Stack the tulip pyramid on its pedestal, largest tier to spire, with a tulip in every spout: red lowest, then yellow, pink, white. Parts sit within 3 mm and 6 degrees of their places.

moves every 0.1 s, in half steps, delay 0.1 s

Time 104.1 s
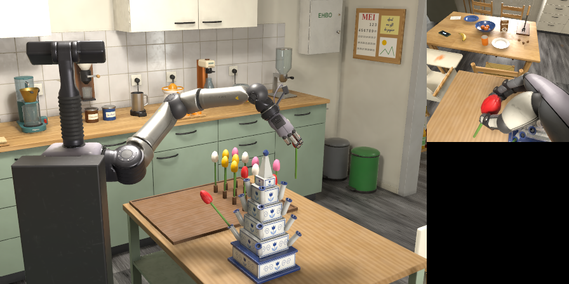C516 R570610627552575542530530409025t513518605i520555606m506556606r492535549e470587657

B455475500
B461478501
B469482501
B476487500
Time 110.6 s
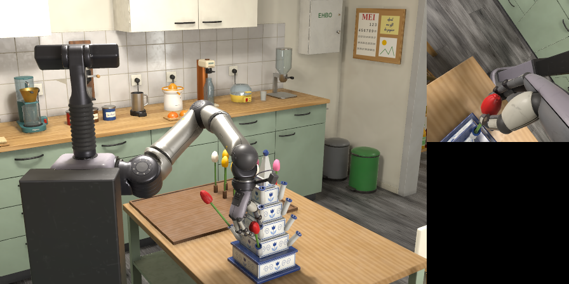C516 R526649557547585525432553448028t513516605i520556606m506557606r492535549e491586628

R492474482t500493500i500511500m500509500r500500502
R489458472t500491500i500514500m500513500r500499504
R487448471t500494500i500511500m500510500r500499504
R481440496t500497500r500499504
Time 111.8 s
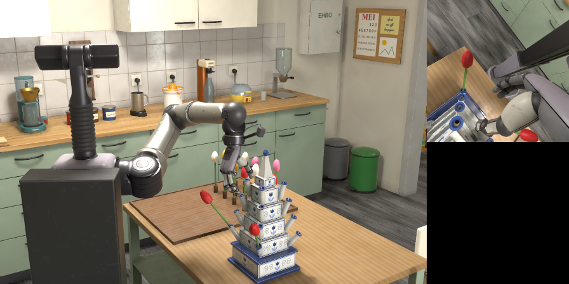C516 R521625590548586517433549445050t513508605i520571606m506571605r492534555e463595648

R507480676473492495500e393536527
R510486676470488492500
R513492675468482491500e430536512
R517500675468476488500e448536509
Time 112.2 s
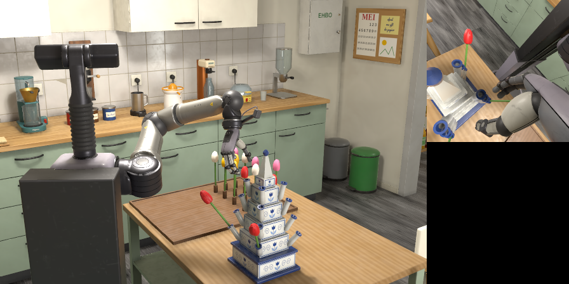C516 R522622618550586505437540433050t513508605i520571606m506571605r492534555e447602652

R519506676467468485500e465538507
R518512673466460482500e480544509
R518518673466452482500e492546509
R518526669466446482500i500499500e498546508
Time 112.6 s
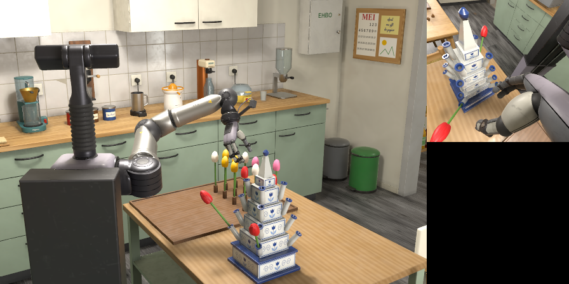C516 R526624646557582499455530416050t513508605i520571606m506571605r492534555e443609653

R519532665468440483500e503542507
R517540659470436484500e509542505
R516546654473432486500e510538503
R513554647477432488500e513542501
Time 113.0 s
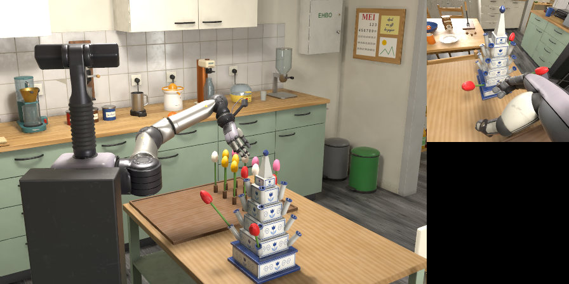C516 R530629672563577505489515402050t513508605i520570606m506571605r492534555e444616654

R508564640480430490500
R503574628482432492500
R500580614485436494500
R495578590490448497500
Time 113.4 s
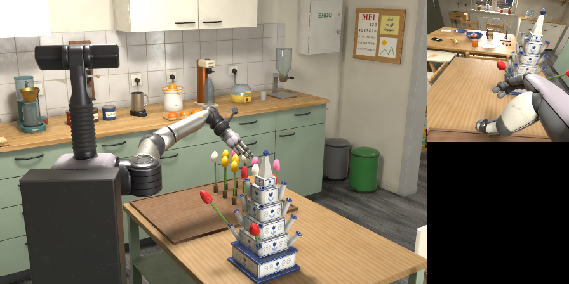C516 R531641694563575519526503403050t513508605i520570606m506571605r492534555e446622655

R495574564494464499500
R494560538497478501500
R496546519
R496528507500496500500
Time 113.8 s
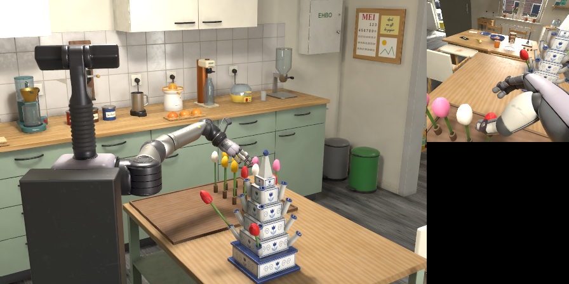C516 R530652703559576527541500409050t513508605i520570606m506571605r492534555e447627655

R496514502
hold
hold
hold
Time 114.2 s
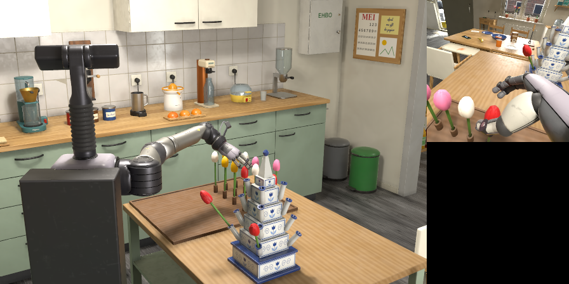C516 R530654704559576527541500409050t513508605i520570606m506571605r492534555e447628654

hold
hold
R498496496
R499496495
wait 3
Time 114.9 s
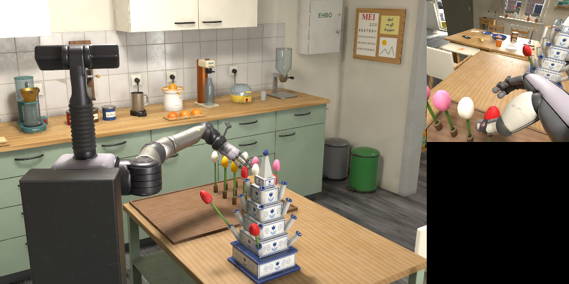C516 R530654703559576527542500409050t513508605i520570606m506571605r492534555e447628654

R496512495t500504500i500496500m499496500
R494526494m499495500
R494536494t500504500i500496500m500495500
R496536495t500504500i500494500m500495500
R498530496t499504500m500495500
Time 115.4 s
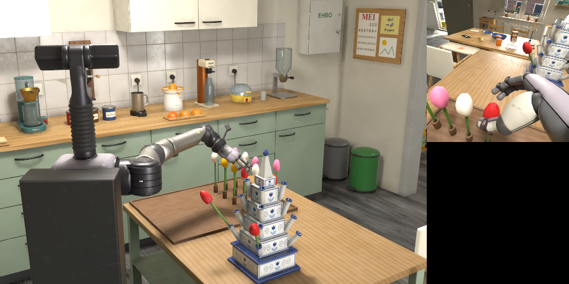C516 R530658703559576527541500409042t513512605i520566606m505566606r492534555e446630654

R498522496t499504500i500494500m500495500
R497514498t500504500i500493500m500494500
Rt500505500i500493500m500494500
Rt500505500i500493500m500494500
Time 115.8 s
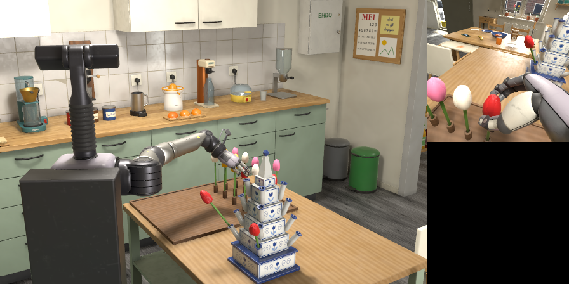C516 R530662703559576527541500409030t513516605i520558606m505559606r492534555e446631654

Rt500505500i500493500m500494500
Rt500500499i500493500m500499500
Rt500505499i499497499m500498499
Rt501509498m500498498r500500498
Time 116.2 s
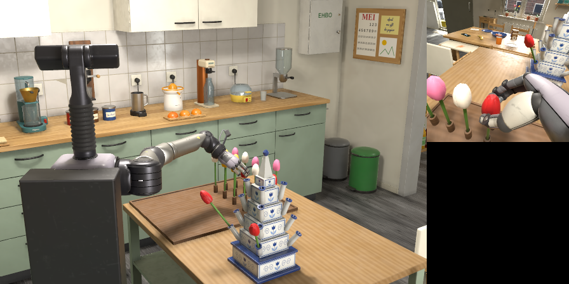C516 R529662703559576527541500409025t513516605i521553607m505556606r492534555e446632654

hold
Ri499497499m500497499r500500497
Rt501507499m500496499
R498484496i499495499r500500498
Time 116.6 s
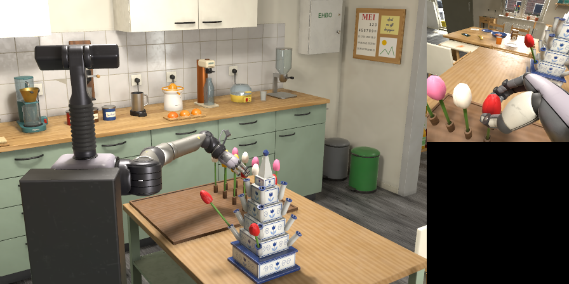C516 R529662703559576527541500409024t513519604i520554606m505556605r492534552e446632654

R498462496r500501498e497488501
R500438496e499478502
R503424490502502501500i500496499e504470505
R525416470503504507500t500508499r500500499
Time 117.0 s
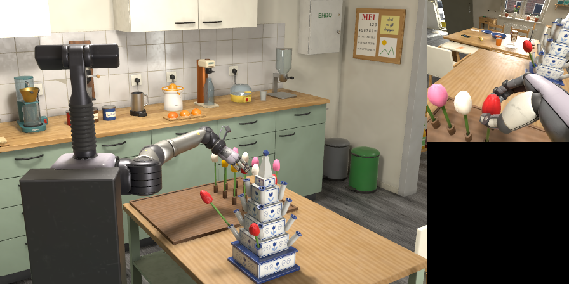C516 R530656703559576527541500409024t513518605i520554606m505556605r492535551e445630654

R557414439505508512500
R586420407504508516500
R603430385504508521500
R607440370505506524500e559442495
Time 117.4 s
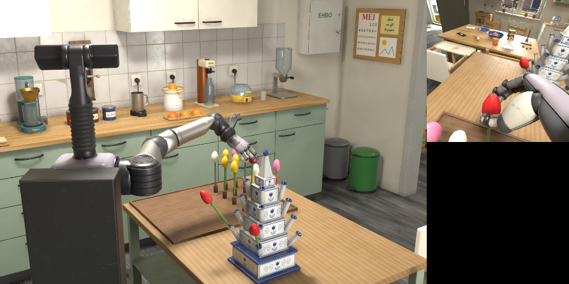C516 R542642691554580526537505407024t512518605i520553606m505556605r492535550e450620655

R607452363505504526500e567440489
R602462356507498527500e572442485
R598472351510494527500
R592482345510488527500
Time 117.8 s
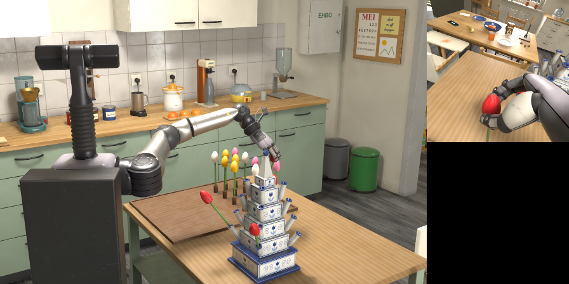C516 R559635668541586529536514408024t512518605i520553606m505556605r492535550e461610652

R586488339512482526500
R581496336515476525500e592428447
R576502333516472524500
R571506333519468523500
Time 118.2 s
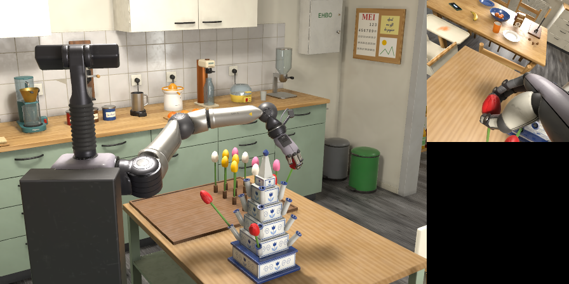C516 R572634643523589540543527414024t512518605i520553606m505556605r492535550e475598645

R568508331520466521500
R563512331524464519500e616446376
R560514329525464517500e617466358
R552518333526464515500e610486346
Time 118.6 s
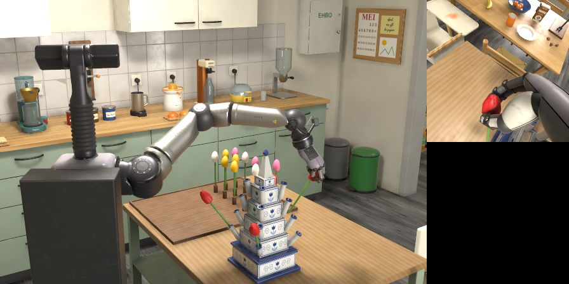C516 R583636615504584554554543428024t512518605i520553606m505556605r492535550e494587626

R546518344525468513500t502508499e599506345
R537520364523472509500
R526518390518478506500
R514516425513482505500
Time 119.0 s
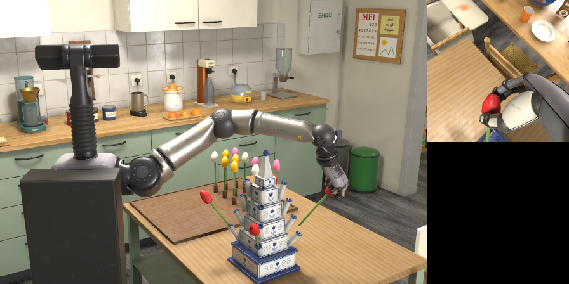C516 R590638592489576564562555444024t513518605i520553606m505556605r492535550e508589602

R506512459
R500506481
hold
hold
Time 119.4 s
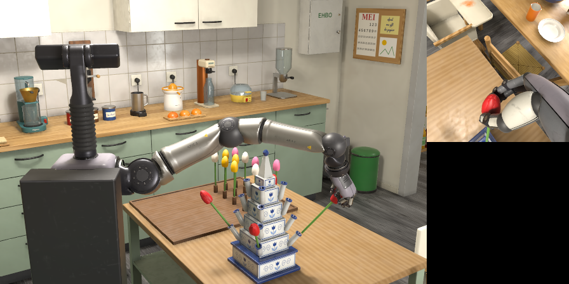C516 R591640587485574565563558449024t513518605i520554606m505556605r492535550e511592596

hold
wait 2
R496500502
R497500505
hold
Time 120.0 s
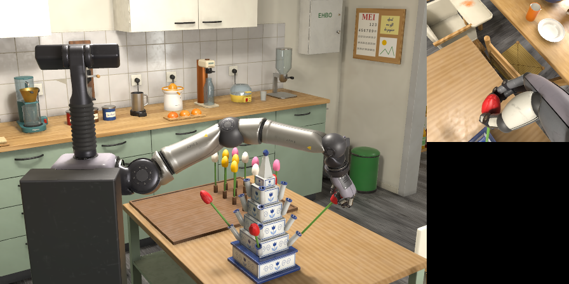C516 R591640586485574565563558449024t513518605i520554606m505556605r492535550e511592595

hold
hold
R493498503504500500500
R491500504506502501500t500508499i499495499m500497500
R491502504
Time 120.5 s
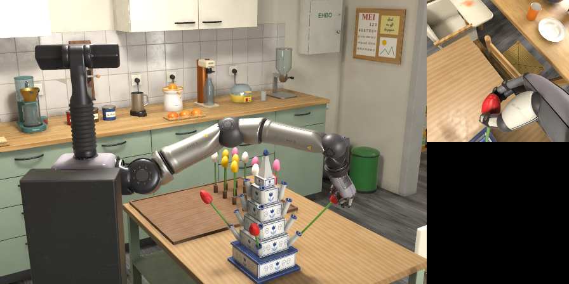C516 R591640587485573567563559450024t513518605i520554606m505556606r492535550e511591596

R489506503
R488510505
R485514505
R480522507
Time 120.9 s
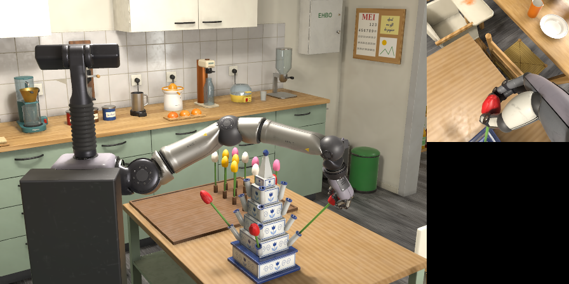C516 R589642588485572568563560450024t513518605i520553606m505556606r492535550e510590597

R474528508
R472532509
R472532509
R475528506
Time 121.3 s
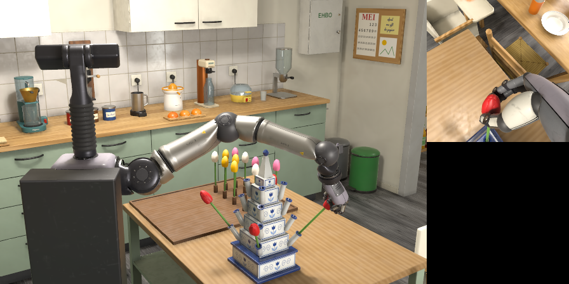C516 R585647589485572568563560450024t513518605i520553606m505556606r492535550e508588600

R479522504
R485514502
hold
hold
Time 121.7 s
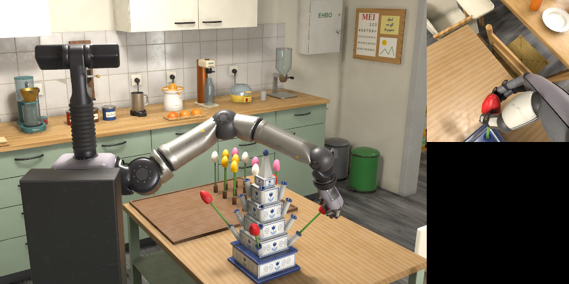C516 R583650589485572568563560450024t513518605i520553606m506556606r492535550e507587601

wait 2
R496500502t500504499i500498499m500499499
Rt499500500i500499500m500500501
R499498502t500498500i500502500m500502500
R500496500t500497500i500503500m500503500
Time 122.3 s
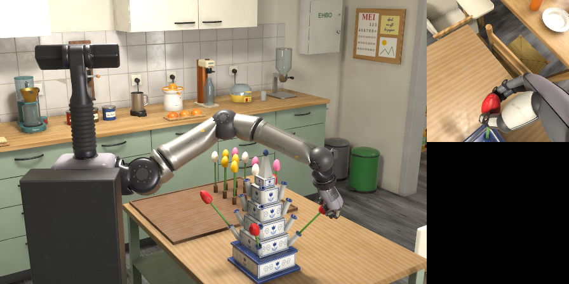C516 R583650589485572568563560450025t514518605i521554606m506556606r492535550e507587601

R510482499t500496500i500504500m500504500
R521468496t500494499i499511499m500508499r500500501
R526458499t500489499i499515499m500513499r500499503
R525456513499498497500t499494499m500510499r500499504
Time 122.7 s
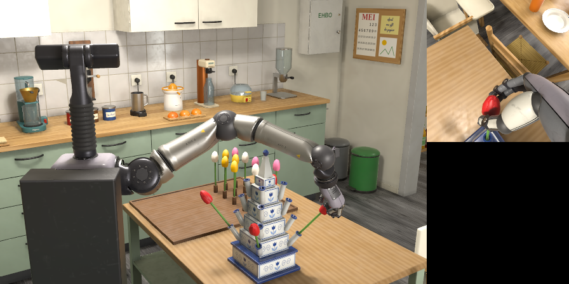C516 R585647589485572567563560450037t513513605i520561606m506562606r492535550e509589599

R516452556500494493500t499497500i500507500r500499504e493498519
R502452603501488487500i500502500e476484548
R488456642500484484500e460474572
R475464660501480482500r500500501e448470581
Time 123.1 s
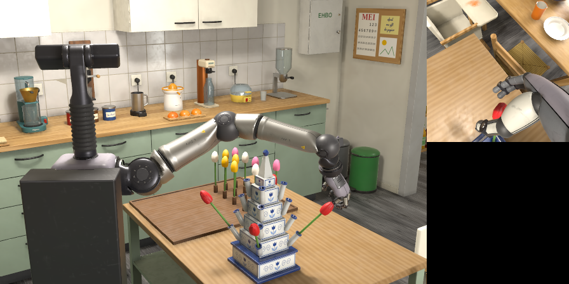C516 R588639598485573567567557453051t513508604i520571605m506571605r492534555e505586605

R466474663501478479500e442472582
R457482663501476479500e436476581
R449490660499472478500e432478576
R440494660499470478500e429482572
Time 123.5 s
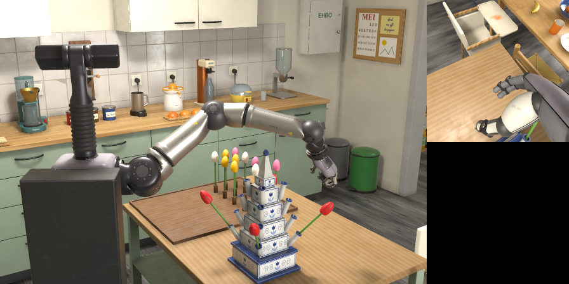C516 R583635624486574565578549462050t512508605i520571605m506571605r492534555e495582619

R433502656498468476500e425486567
R427508654498468476500e424490562
R421512649498466476500e425494556
R416516646496464475500e425496551
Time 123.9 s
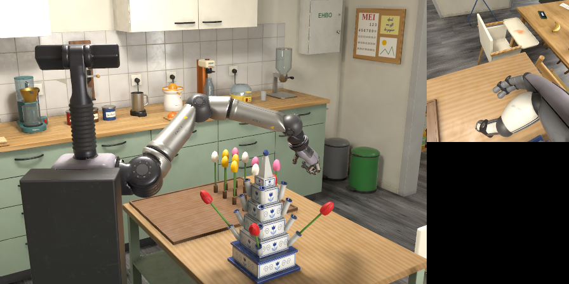C516 R573636650484577562590537476050t512508605i520571605m506571605r492534555e482580629

R411520642495462476500e428502548
R407524640494462475500
R403526636494462475500
R400528634493462477500
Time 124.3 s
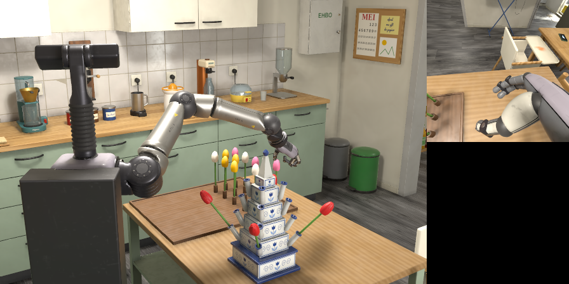C516 R559640673483581556597524495050t512508605i520571605m506571605r492534555e470580637

R399530631493462477500e435522538
R396532629492464479500e437530539
R397532627493466480500e438536538
R396532624492468482500e442540535
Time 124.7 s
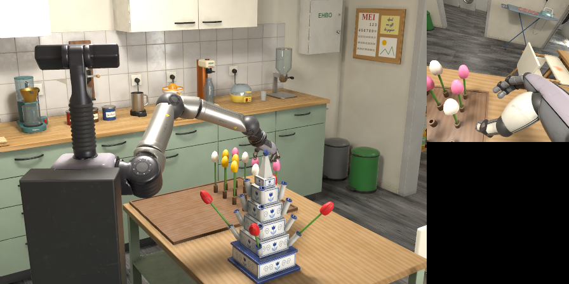C516 R542645695483586548598511515050t512508605i520571605m506571605r492534555e460584643

R401532616493470484500e448544532
R409530602494474487500e455546529
R423528582494480490500
R441522565495486492500
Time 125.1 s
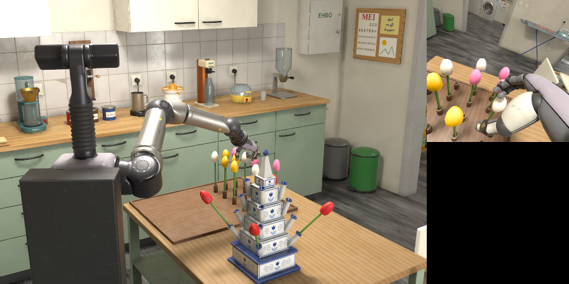C516 R527651713483589542595504531050t512508605i520571605m506571605r492534555e452591648

R460516539499492495500
R478508522
hold
hold
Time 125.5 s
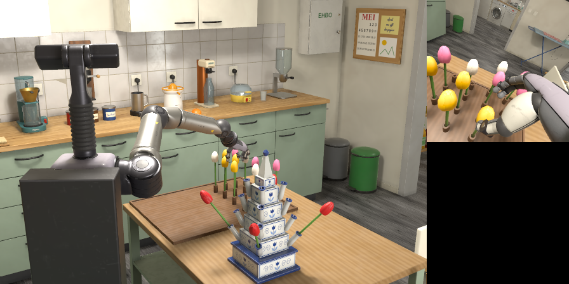C516 R521653720484590540594501535050t512508605i520571605m506571605r492534555e449594649

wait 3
R498498496
R499496495
hold
hold
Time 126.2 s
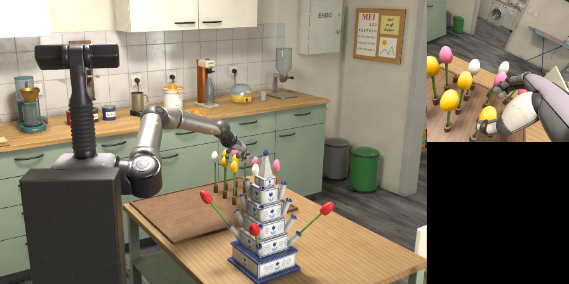C516 R521653720484590540594501535050t512508605i520571605m506571605r492534555e449594649

hold
R498512496t500504500i500496500m500496500
R499528495t500505500i500495500m500495500
R497538493i500495500m500495500
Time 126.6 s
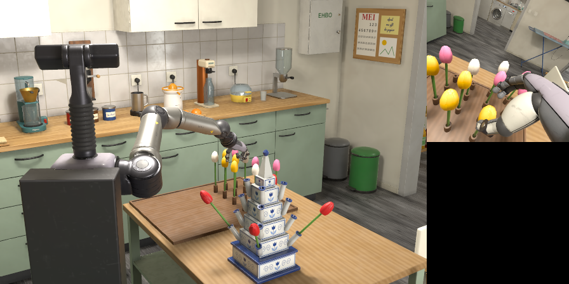C516 R521654720484590540594501535047t513509605i520569605m506569605r492534555e449594649

R499538495t500504500i500495500m500495500
R498530496t500504500i500495500m500495500
R498522496t500504500i500495500m500495500
R497514498t500504500i500495500m500495500
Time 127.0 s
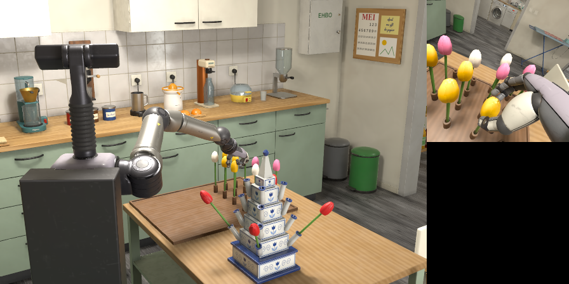C516 R521661720484590540594501535035t513515605i520562605m506562605r492534555e451596650

Rt500504500i500495500m500495500
Rt500505500i500495500m500495500
Rt500505500i500495500m500495500
Rt500500499i500495500m500499500
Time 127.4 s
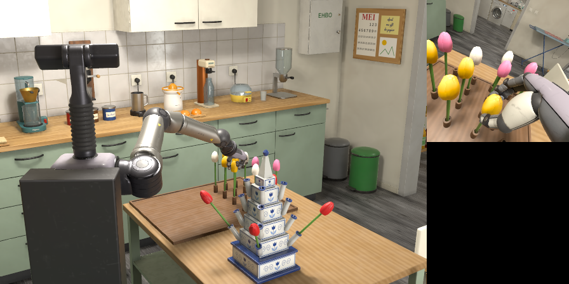C516 R521662720484590540594501535026t513518605i520557605m506557606r492534555e451596650

Ri500494500
Rt500505499i500499499m500497499
Rt501510499i499499499m500496499r500500498
Rt501508499i499501499
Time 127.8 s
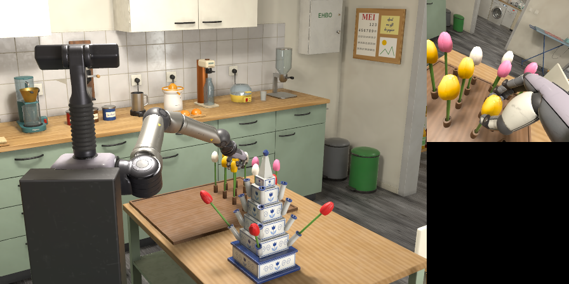C516 R521662720484590540594501535025t513518604i520555605m506557605r492534555e451596650

Ri500499500m499497499r500500497
R498484499i500498500
R498462499
R499438497r500501499
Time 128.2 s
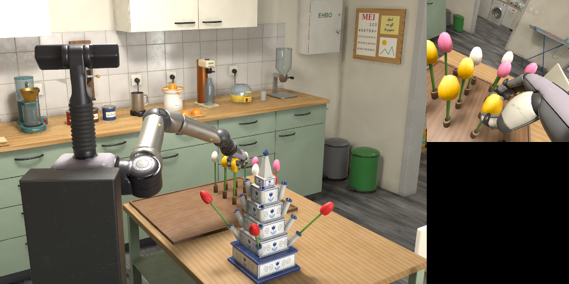C516 R521660720484590540594501535024t513519604i520556606m505557606r492534552e451595650

R501424491500502500500e486478492
R519420467500508504500e494470487
R548424431502516508500t500506499i500497499r500501499e508458479
R576434396502524513500
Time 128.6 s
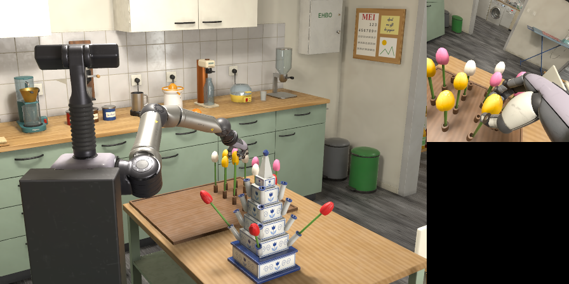C516 R524648716484590541595503532024t513519604i520556606m505557606r492535551e450591648

R595444375502530515500
R603456366501534517500r500500499
R603464361500536519500e559468472
R603472358498538520500e562478474
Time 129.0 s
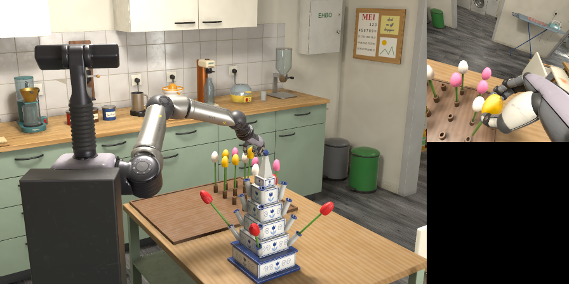C516 R540640695483588545598512514024t513519604i520555605m505557606r492535550e457583642

R600474355498540520500e565484473
R595476352498540520500t499506499m500496498e567488473
R588476348495542520500e568492471
R583476345494542522500e570496467
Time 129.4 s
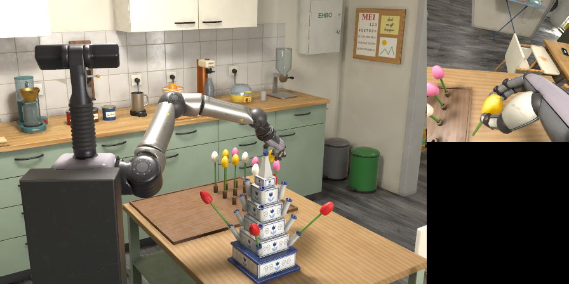C516 R557636672483586548597523492024t512519604i520555605m505557605r492535550e468580638

R577474343492542521500e573498464
R572472340492540521500e573500459
R565472336490540520500e573502455
R558470335490540520500e575504449
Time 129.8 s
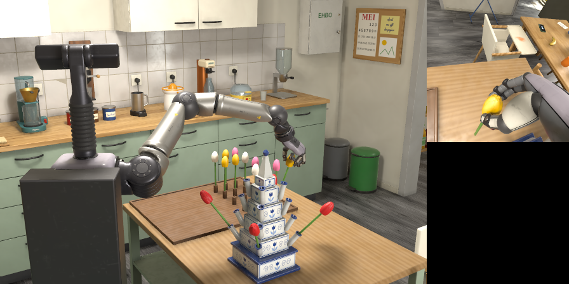C516 R568633649484586548590532472024t512519604i520555605m505557605r492535550e477580633

R552468333489538522500e576508443
R548466333489536519500e575508435
R542466332489534519500e575510428
R534466337488530516500e570512425
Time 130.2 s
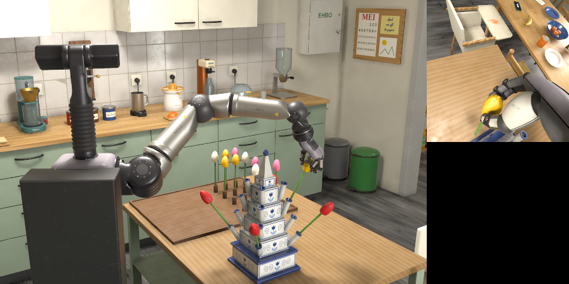C516 R578627619484587546576541450024t512519604i520555605m505557605r492535550e492581621

R527468349489526514500t501507499i499498499r500500499
R519472367490522513500
R511478391491518511500
R505486421495514509500
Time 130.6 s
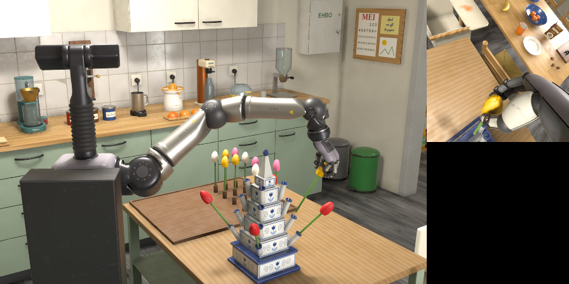C516 R582622595483588544565543438024t513519604i520555605m505557605r492535549e501582609

R500492453
hold
hold
hold
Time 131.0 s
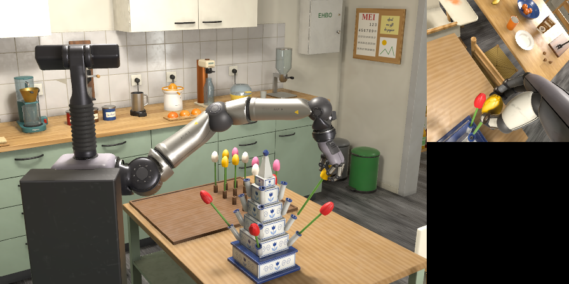C516 R583622590483588544562544435024t513519604i520555605m505557605r492535549e503582606

R497498501498500499500
hold
hold
R493504500503502502500
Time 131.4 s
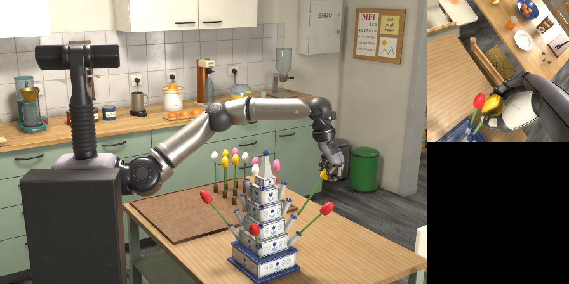C516 R583622589483589543562544435024t513519604i520555605m505557605r492535549e503582606

R487510502507504504500
R486512501
R487512502
R487512502
